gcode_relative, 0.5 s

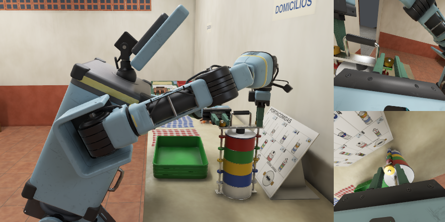R 596 -16 294, 0 0 -100, -32 -95 0, 35. L 458 -13 295, 0 -100 -9, -100 0 0, 27. Base. Camera 189 -928 580, 7 97 -25, 100 -7 0

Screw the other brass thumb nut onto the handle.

T1 G91 G1 X0.1 Y0.1 Z0.1 A0.1 B-0.1 C49.8 S34.6
T2 G91 G1 X0.0 Y0.0 Z0.0 A0.0 B0.0 C0.0 S17.4
